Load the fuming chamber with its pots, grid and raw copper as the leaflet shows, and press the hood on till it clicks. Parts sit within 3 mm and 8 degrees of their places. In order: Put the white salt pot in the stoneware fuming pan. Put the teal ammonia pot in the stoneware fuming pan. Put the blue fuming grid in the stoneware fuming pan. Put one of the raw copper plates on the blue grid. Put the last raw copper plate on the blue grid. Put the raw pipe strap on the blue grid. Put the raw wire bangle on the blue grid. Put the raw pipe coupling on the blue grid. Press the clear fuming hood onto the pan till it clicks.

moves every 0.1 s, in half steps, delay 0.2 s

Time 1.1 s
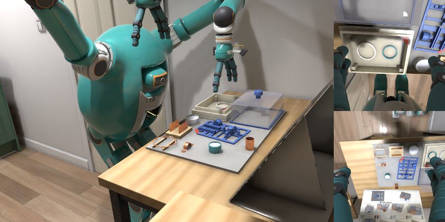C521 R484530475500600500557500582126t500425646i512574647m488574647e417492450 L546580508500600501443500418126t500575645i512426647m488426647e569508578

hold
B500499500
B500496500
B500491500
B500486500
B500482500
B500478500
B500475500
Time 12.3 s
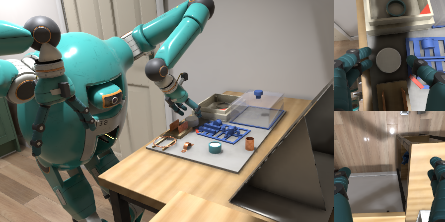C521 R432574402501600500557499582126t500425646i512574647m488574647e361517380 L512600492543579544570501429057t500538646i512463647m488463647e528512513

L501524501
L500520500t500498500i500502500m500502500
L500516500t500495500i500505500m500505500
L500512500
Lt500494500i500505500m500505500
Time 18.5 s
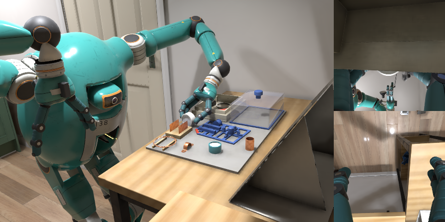C521 R432574402501600500557499582126t500425646i512574647m488574647e361517380 L512605491443561445570501428042t500529645i512471647m488469646e528533586

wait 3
Lt500492498i500508498m500506499
Lt500501500i500501500m500501500
Lt500502500i500498500m500498500
Lt500502500i500497500m500497500
Lt500503500i500496500m500496500
Lt500507500i500492500m500493500
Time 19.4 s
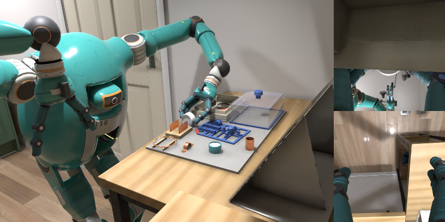C521 R432574402501600500557499582126t500425646i512574647m488574647e361518380 L512605491443561445570501428046t500532645i512470647m488468646e528533587

Li500494500m500496500
Lm500497500
hold
hold
L500500500503498497500
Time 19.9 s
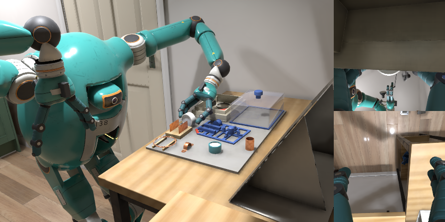C521 R432574402501600500557499582126t500425646i512574647m488574647e361518380 L512605491443561445570501428059t500539645i512463647m488463646e528533587

L497498500507496493500
L496496499514496488500
L497496497519498482500
L497496497524498476500
L496496496526500475500
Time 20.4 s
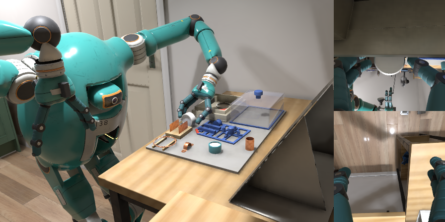C521 R432574402501600500557499582126t500425646i512574647m488574647e361518380 L512605491450571450571501430059t500539645i512462647m488462646e528531586

L494496495527500473500
L494496495527500473500
L497496494527500473500
L497498494527500473500
L496498496527498473500e518476438
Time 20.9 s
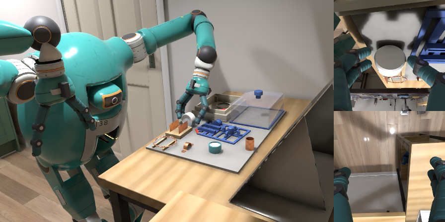C521 R432574402501600500557499582126t500425646i512574647m488574647e361517380 L511605490470591471571501430059t500539645i512462647m488462646e531526578

L494498495527498473500
L494498495527500473500
L494500495529500475500
L495498493529500475500
L495500493528500472500e505476405
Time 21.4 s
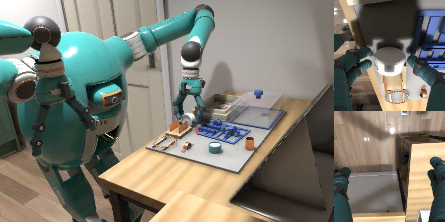C521 R432574402500600500557499582126t500425646i512574647m488574647e361517380 L510604490494600495572501430059t500539645i512462647m488462646e536520559

L494502495528500472500e498474401
L494500495527500473500
L494500495527500473500
L496502496527500473500
L494504497529500475500
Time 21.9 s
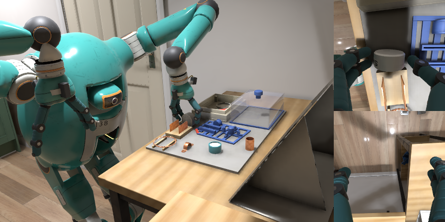C521 R432574402501600500557499582126t500425646i512574647m488574647e361518380 L510604489520596521572500430059t500539645i512462647m488462646e535515533

L494502495529500475500
L494502495527500473500
L496504496527500473500
L496504496526500475500
L496504496524500476500e460514425
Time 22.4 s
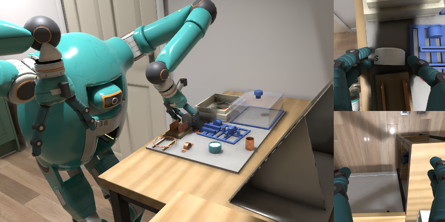C521 R432574402501600500557499582126t500425646i512574647m488574647e361518380 L509605488544577546572501430059t500539645i512462647m488462646e527517508

Re500498500 L497502497522500479500
L497502497516500485500e467506453
L499500499509500490500
L499504501
hold
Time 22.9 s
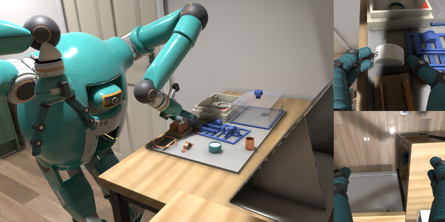C521 R432574402500600500557499582126t500425646i512574647m488574647e361518380 L508605488554562557572501430059t500539645i512462647m488462646e518519493

hold
L501500499t500496500i500504500m500504500
L503500497501500499500t500495500i500505500m500505500
Li500505500
Lt500495500i500505500m500505500
Lt500495500i500505500m500505500
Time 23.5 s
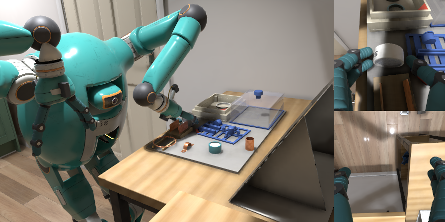C521 R432574402501600500557499582126t500425646i512574647m488574647e361518380 L509605487555561557572501430051t500535645i512466647m488466647e518519493

Li500505500m500505500
Lt500499500i500501500m500505500
Lt500495499i500504499m500504499
Lt500488497i500509498m500508498
Lt500483495i500513497m500512497
hold
Lt500483496i500513497m500513497
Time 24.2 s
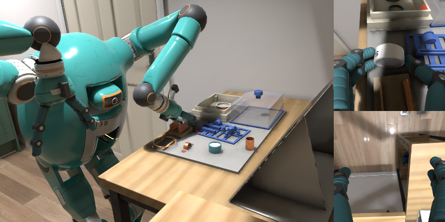C521 R432574402501600500557499582126t500425646i512574647m488574647e361518380 L509605487555561557572501430043t500531645i512470646m488470646e518519493

Lt500484496
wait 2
L500496500
L500492500499500501500
L501488501495500506500
L501488501491500510500
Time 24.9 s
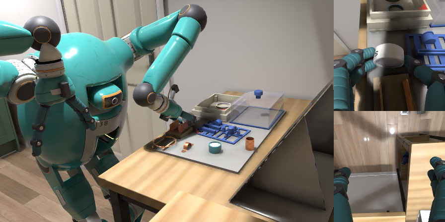C521 R432574402501600500557499582126t500425646i512574647m488574647e361518380 L509604487555561557572501430043t500530645i512470646m488470646e518519493

L503490503485500513500
L503490503480500519500e527476554
L503492506477500522500e532472569
Re500500500 L503494506476500524500
L505496507474500525500
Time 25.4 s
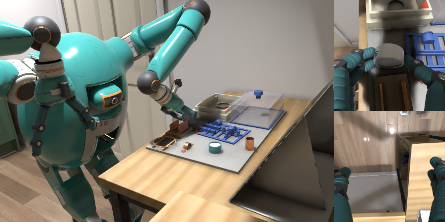C521 R432574402501600500557499582126t500425646i512574647m488574647e361518380 L509601488546575548572501430043t500530645i512470646m488470646e524512506

L506490503473500524500
L503500508476500527500
L505496507477500525500
L506496505476500524500
L506498505474500525500
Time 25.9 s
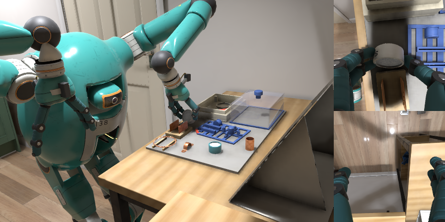C521 R432574402501600500557499582126t500425646i512574647m488574647e361518380 L510601489526592528572501430043t500530645i512470646m488470646e533511529

L506500508474500525500
L506502508474500525500
L505502507474500525500
L505502507474500525500
L506504508476498524500
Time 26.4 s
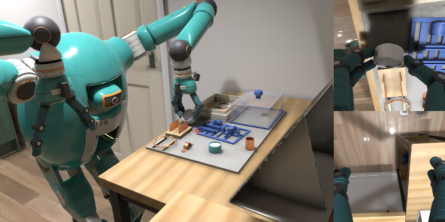C521 R432574402501600500557499582126t500425646i512574647m488574647e361518380 L511601490503600504572501430043t500530645i512470646m488470646e535516555

L506504508474498525500
L505506507474500525500
L505508507474500525500
L505508507474500525500
L507508507476500524500
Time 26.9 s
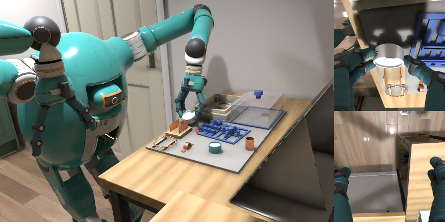C521 R432574402501600500557499582126t500425646i512574647m488574647e361518380 L511602491480596481572501430042t500530645i512470646m488470646e532523575

L507508507477500522500
L505508507478500521500
L502508504482500516500
L503506503486500512500
L501504501493500507500
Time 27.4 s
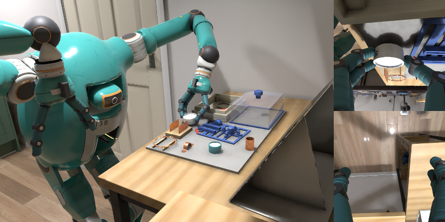C521 R432574402501600500557499582126t500425646i512574647m488574647e361518380 L512605492460582460572501431042t500530645i512470646m488470646e528528585

hold
hold
hold
L500504500
L500508500
L500508500
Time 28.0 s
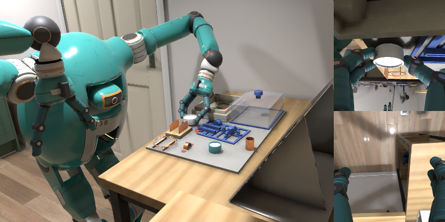C521 R432574402501600500557499582126t500425646i512574647m488574647e361518380 L512605493457580457572501431042t500530645i512470646m488470646e527529586

L500506500
L500504500
L500500500
hold
hold
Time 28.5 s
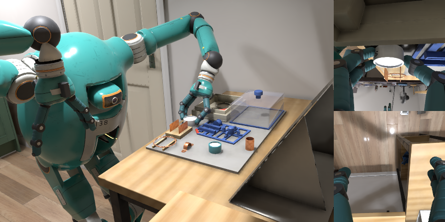C521 R432574402501600500557499582126t500425646i512574647m488574647e361518380 L512607492457580457572501431043t500530645i512470646m488470646e528529585

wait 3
Lt500486496i500512497m500512497
Lt500494499i500505499m500505499
Lt500501500i500499500m500499500
Lt500502500i500498500m500498500
Lt500502500i500497500m500497500
Lt500503500i500496500m500496500
Lt500505500i500494500m500495500
Li500493500
Li500496500m500497500
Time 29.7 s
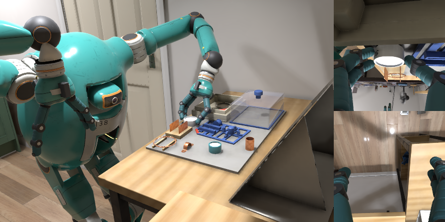C521 R432574402501600500557499582126t500425646i512574647m488574647e361518380 L512606492457580457572501431051t500535645i512467646m488466646e528529585

hold
hold
L500498500503502494500
L500498500508504488500
L497496497515506481500
L496496496522508476500
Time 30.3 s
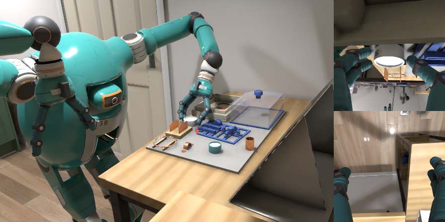C521 R432574402501600500557499582126t500425646i512574647m488574647e361518380 L512606493459581459571500430057t500538645i512463646m488463646e528528585

L496496496523508475500
L496498496523508475500
L498498496524508473500
L497498494524508473500
L496500496521506474500
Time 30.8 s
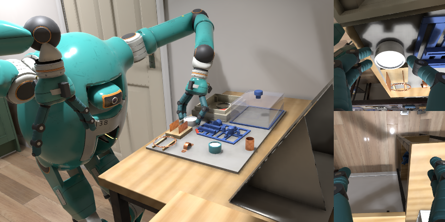C521 R432574402501600500557499582126t500425646i512574647m488574647e361517380 L512606492476595479566500425057t500538645i512463646m488463646e533525574

L496500496520506475500e513478436
L497500497517506478500
L497500497512506484500
L499502499508504491500
L500500500
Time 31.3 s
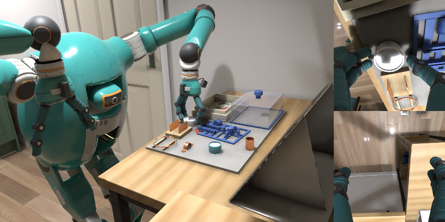C521 R432574402501600500557499582126t500425646i512574647m488574647e361517380 L512606492499600499560500420057t500538645i512463646m488463646e536521559

hold
hold
Lt500499500i500501500m500502500
L500502500500500503500t500495500i500505500m500505500
hold
Li500505500m500505500
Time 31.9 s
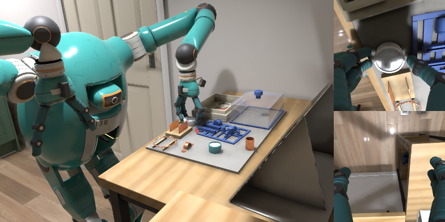C521 R432574402501600500557499582126t500425646i512574647m488574647e361517380 L512606492500600500560500420056t500537645i512463646m488464646e536521557

Lt500496500i500505500m500505500
Lt500496500i500505500m500505500
Lt500496500i500505500m500505500
Lt500500501i500500501m500501500
Lt500494499i500504499m500505499
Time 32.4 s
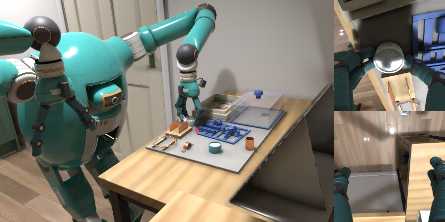C521 R432574402501600500557499582126t500425646i512574647m488574647e361517380 L512606492499600500560501420044t500532646i512470647m488470647e536521557

Lt500486497i500509498m500510498
Lt500481494i500513496m500514496
hold
Lt500482495i500514497m500515497
Lm500515496
hold
L500496500
L500480500
L504458504500502500500
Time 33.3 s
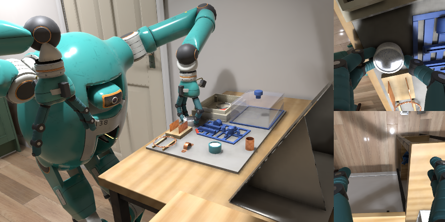C521 R432574402501600500557499582126t500425646i512574647m488574647e361517380 L512606492499600500560501420042t500530645i512471646m488471646e536521558

L516438515500506500500
L531426531500508500500
L554444554500510500500
L570474569500512500500
L577502576500510500500
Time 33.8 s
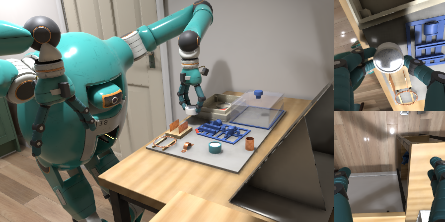C521 R432574402501600500557499582126t500425646i512574647m488574647e361517380 L519591498499600500555500417042t500530645i512471646m488471646e531517571

L579516574501510499500
L576524574501512499500
L574526573501512499500
L565524565500508500500
L553520551500508500500
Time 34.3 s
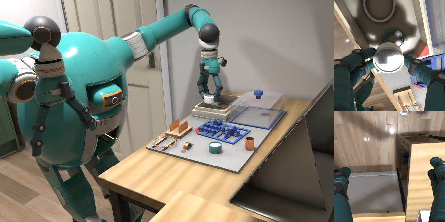C521 R432574402501600500557499582126t500425646i512574647m488574647e361517380 L537594517499600500547500412042t500530645i512471646m488471646e522522590

L537514536501506499500
L525510523
L512504511
hold
L500500500
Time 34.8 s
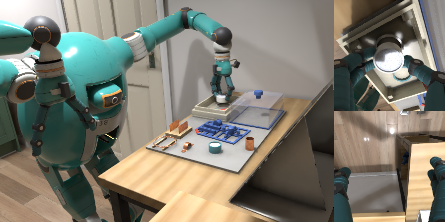C521 R432574402501600500557499582126t500425646i512574647m488574647e361517380 L548599528499600500543500410042t500530645i512471646m488471646e519524595

hold
hold
L500502497
L500504497
L500508497
L499510499
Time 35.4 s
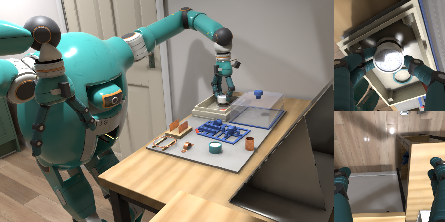C521 R432574402501600500557499582126t500425646i512574647m488574647e361517380 L549599528499600500543500410042t500530645i512471646m488471646e519524594

L500510500
L500510500
L500512500
L500512500
L500512500
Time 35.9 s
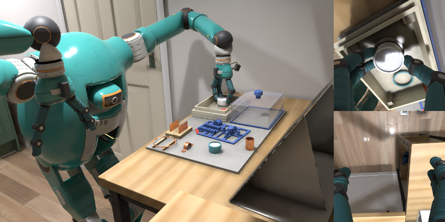C521 R432574402501600500557499582126t500425646i512574647m488574647e361517380 L549603527499600500543500410042t500530645i512471646m488471646e520524594

L500510500
hold
hold
L500500500
hold
Lt500487497i500511498m500511498
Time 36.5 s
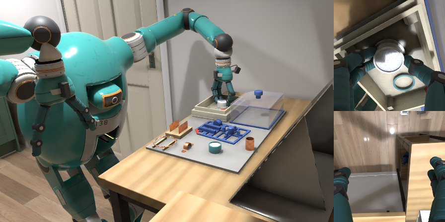C521 R432574402501600500557499582126t500425646i512574647m488574647e361517380 L549604527499600500543500410043t500531645i512471646m488471647e521525594

Lt500495499i500504499m500504499
Lt500501500i500499500m500499500
Lt500502500i500498500m500498500
Lt500503500i500497500m500497500
Lt500503500i500496500m500497500
Lm500497500
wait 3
L500482500
L500460497
L497436486t500495500i500504500m500504500
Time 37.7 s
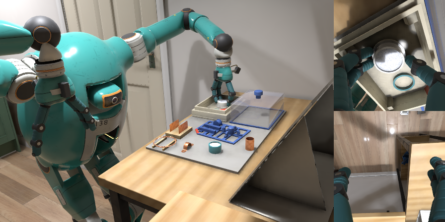C521 R432574402501600500557499582126t500425646i512574647m488574647e361517380 L549603527499600500543500410052t500535645i512466646m488466647e520524594

L493424469t500498500i500502500m500502500
L486432441t500493499i500505499m500505499e521476462
L478454418t500501500i500501500m500500501
L474478404i500499500m500499500
L474498401i500498501
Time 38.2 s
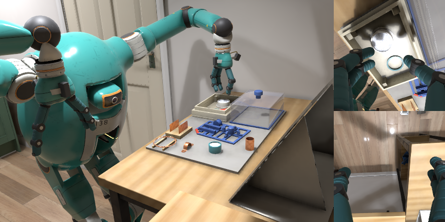C521 R432574402501600500557499582126t500425646i512574647m488574647e361517380 L546586515500600500543500410043t500530645i512470646m488470646e524520587

L474510398e538486410
L474516398e532486405
L474518398
L474520401
L474520401
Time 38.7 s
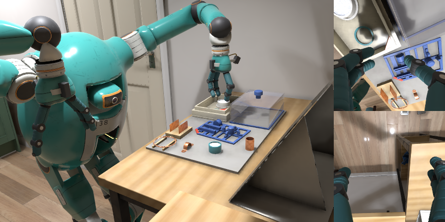C521 R432574402501600500557499582126t500425646i512574647m488574647e361517380 L539589488499600501543501410048t500533645i512467647m488468646e534517561

L474520401499502501500
L473520399
L474520401e495508398
L474520401
L476518405
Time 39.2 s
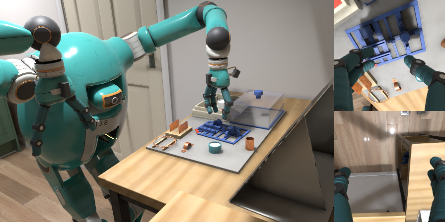C521 R432574402500600500557499582126t500425646i512574647m488574647e361517380 L532594461499600501542502409048t500533645i512467647m488468646e536519533

L479516419
L481514434
L486510452
L493506469
L497502486
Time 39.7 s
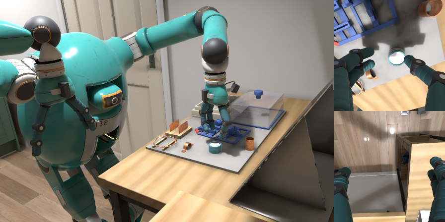C521 R432574402501600500557499582126t500425646i512574647m488574647e361518380 L526598441499600501542501409048t500533645i512467647m488468646e532524513

hold
L500500500
hold
L500502500
L500506500
L501512501
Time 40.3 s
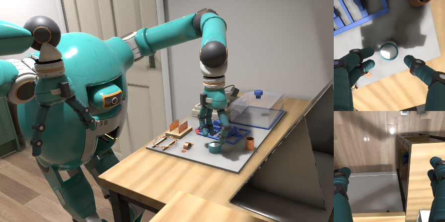C521 R432574402501600500557499582126t500425646i512574647m488574647e361518380 L526599438499600500542501409048t500533645i512467647m488468646e532524511

L501520501501500499500
L501524501
L500524500
L500520500t500496500i500505500m500504500
L500514500t500495500m500505500
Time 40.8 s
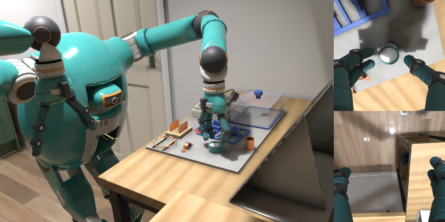C521 R432574402501600500557499582126t500425646i512574647m488574647e361518380 L526603439500600501542501409048t500533645i512467647m488468646e532527511

L500510500i500506500
Lt500495500i500506500m500505500
Lt500495500i500506500m500505500
Lt500495500i500506500m500505500
Lt500495500i500506500m500505500
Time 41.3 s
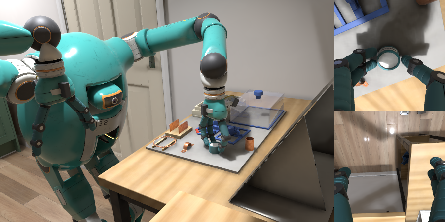C521 R432574402501600500557499582126t500425646i512574647m488574647e361518380 L526606439500600501542501409035t500526645i512475647m488474646e532528510

Lt500499500i500502499m500501500
Lt500493498i500506498m500505499
Lt500487495i500510496m500509497
Lt500483494i500513496m500512496
hold
Lt500484495i500514496m500512497
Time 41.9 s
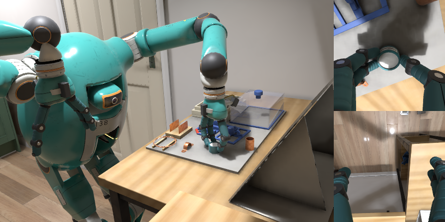C521 R432574402501600500557499582126t500425646i512574647m488574647e361518380 L526606439500600501542501409030t500524645i512477647m488477646e532528510

hold
hold
L500484506
L502468518
L508462548e511466550
L514466577
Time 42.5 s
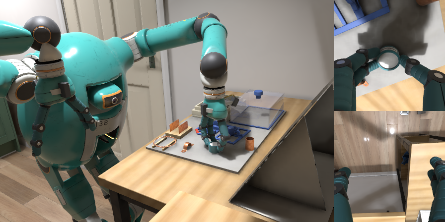C521 R432574402501600500557499582126t500425646i512574647m488574647e361518380 L526604440500600501542501409029t500524645i512478647m488477646e533526512

L517474597
L518482603
L518484603
L518484603
L518486605e495488604
